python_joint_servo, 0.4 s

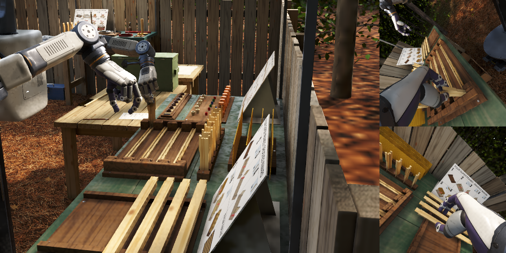R joints 99 59 -80 124 -110 88 -114, 502 -219 256, 0 0 -100, 100 -5 0, 28, tips 15 25 124, 24 68 126, 6 68 125, -10 40 66, -21 39 59. L joints 83 90 -89 107 126 -62 -91, 444 379 123, 30 -4 -95, 3 100 -3, 4, tips 15 -35 124, 24 -53 126, 7 -54 125, -10 -40 63, -21 -38 55. Torso joints 678. Base. Camera 858 -1440 603, -13 94 -30, 99 14 0
right.servo_j([1.734, 1.036, -1.389, 2.167, -1.915, 1.539, -1.987])
right.gripper.move(0.028)
right.move_thumb(0.015, 0.025, 0.124)
right.move_index(0.024, 0.068, 0.126)
right.move_middle(0.006, 0.068, 0.125)
right.move_ring(-0.010, 0.040, 0.066)
right.move_little(-0.021, 0.039, 0.059)
left.servo_j([1.449, 1.566, -1.546, 1.865, 2.194, -1.083, -1.593])
left.gripper.move(0.004)
left.move_thumb(0.015, -0.035, 0.124)
left.move_index(0.024, -0.053, 0.126)
left.move_middle(0.007, -0.054, 0.125)
left.move_ring(-0.010, -0.040, 0.063)
left.move_little(-0.021, -0.038, 0.055)
torso.move(0.678)
base.move(0.000, 0.000, 0.000)

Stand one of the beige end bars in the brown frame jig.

right.move_middle(0.006, 0.069, 0.125)
left.servo_j([1.449, 1.566, -1.544, 1.864, 2.194, -1.085, -1.593])
left.gripper.move(0.011)
left.move_thumb(0.015, -0.030, 0.124)
left.move_index(0.025, -0.058, 0.126)
left.move_middle(0.007, -0.059, 0.125)
left.move_little(-0.020, -0.038, 0.055)
